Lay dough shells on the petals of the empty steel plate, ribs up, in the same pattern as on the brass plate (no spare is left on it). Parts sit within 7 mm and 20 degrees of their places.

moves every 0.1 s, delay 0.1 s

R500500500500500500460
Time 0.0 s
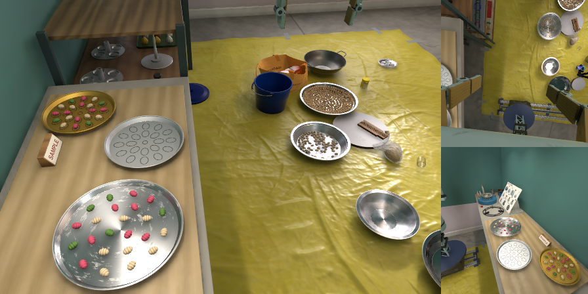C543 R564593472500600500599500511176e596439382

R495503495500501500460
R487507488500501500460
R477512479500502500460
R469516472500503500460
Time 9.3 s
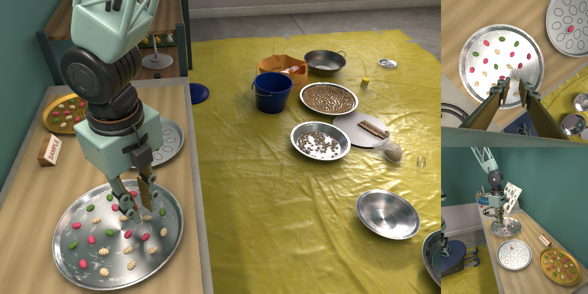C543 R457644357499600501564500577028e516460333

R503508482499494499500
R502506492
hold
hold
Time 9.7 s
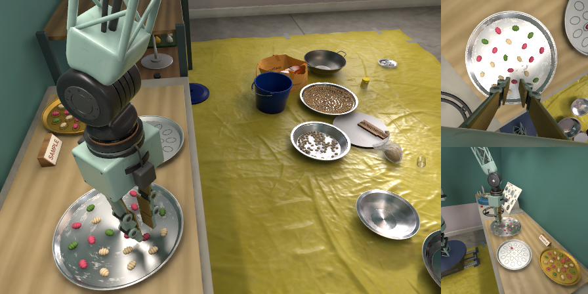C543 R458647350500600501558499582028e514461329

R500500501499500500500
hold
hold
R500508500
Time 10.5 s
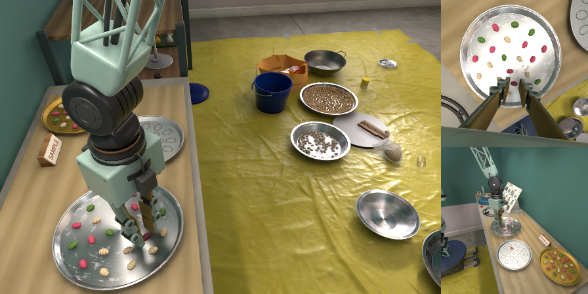C543 R458653350500600500559500581028e511464330

R500504500
hold
hold
R500499500500500500492
hold
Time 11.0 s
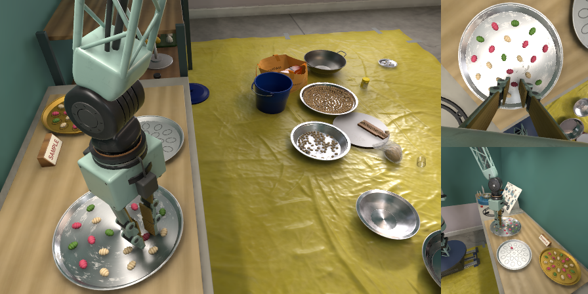C543 R458654350500600500559500581028e510466331

hold
hold
R500499500
R500492500
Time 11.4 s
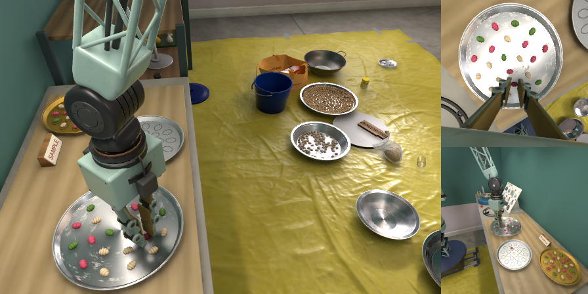C543 R458654350500600500559500581020e511465331

R500483502
R499479512500503500500
R498481524500507500500
R498486538499511500500
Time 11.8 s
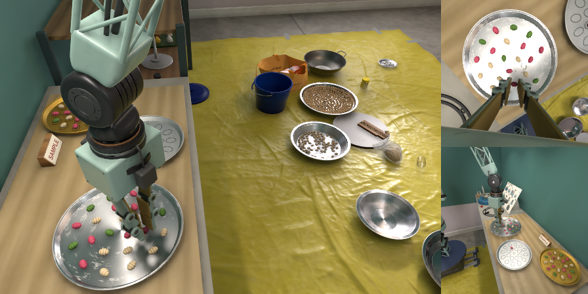C543 R458647354500600500561500579020e515461332

R499490548500514500500
R498496555500516500500
R497498556500516500500
R497500557501516500500
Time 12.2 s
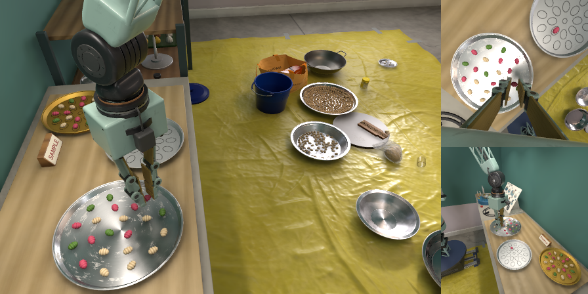C543 R457643375500600499577501564020e519464346

R497500557502516500500
R498500557502517500500
R498501557502517500500
R498501556502516501500
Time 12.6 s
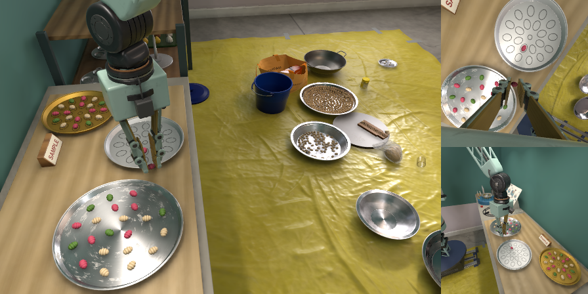C543 R456643399501600498590500543020e521471360

R497503555502516501500
R497505552502515501500
R497509546502513500500
R499510533502509500500
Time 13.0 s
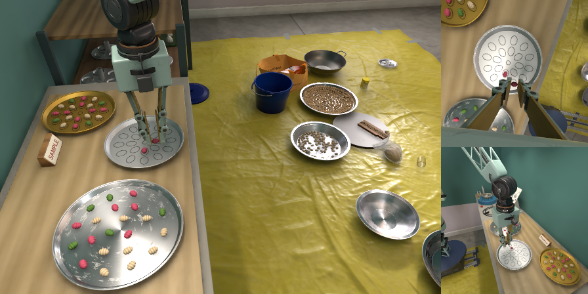C543 R455644423501600498598500521020e522480372

R499509521502506501500
R499505509
R499502503
hold
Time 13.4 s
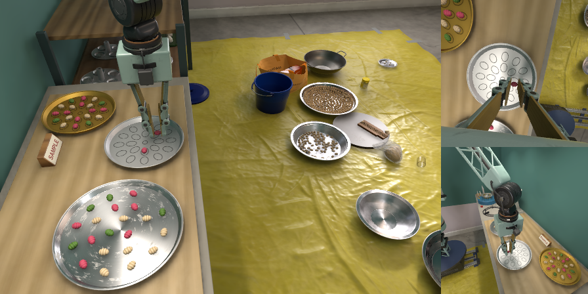C543 R455647431500600499599500513020e522484376

hold
R500508500
R500515500
R500516500
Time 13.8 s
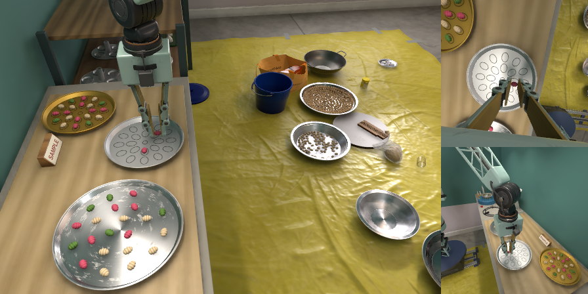C543 R455650431500600500599500514020e522485376

R500510500
R500506500
R500504500500500500507
hold
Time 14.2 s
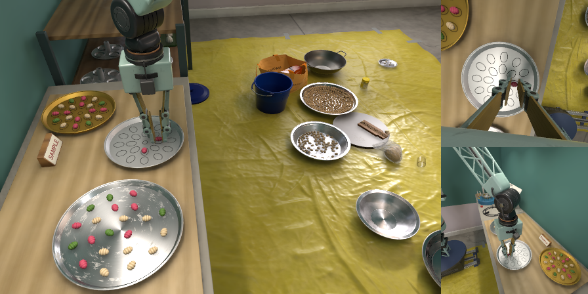C543 R455654431500600500599500514020e521488377

hold
hold
hold
hold
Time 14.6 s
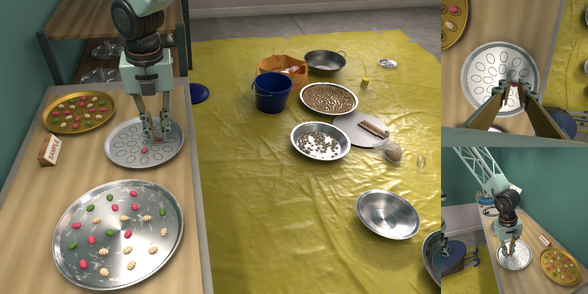C543 R455654431500600500599500514026e521488377

R500499500
R500491500
R500483498500500500494
R499479489500498500500
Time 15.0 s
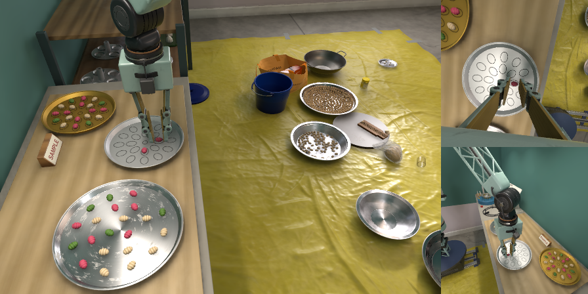C543 R455651431500600500599500514027e521487376

R497482479500495500500
R496486467500492500500
R495490458500490499500
R494494452500489499500
